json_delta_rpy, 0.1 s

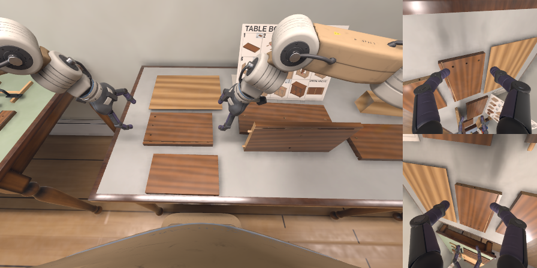R 472 -64 120, 32 29 -90, -94 1 -33, 80, tips 0 -48 146, 0 48 146. L 475 256 115, 32 -26 -91, 94 0 33, 79, tips 0 48 146, 0 -47 147. Base. Head 1 55. Camera 97 2 539, 57 0 -83, 1 -100 0

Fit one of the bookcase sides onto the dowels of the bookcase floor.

{"right": {"grip": 0.64}, "left": {"position": {"x": -0.4, "y": -0.6, "z": 0.1}}}
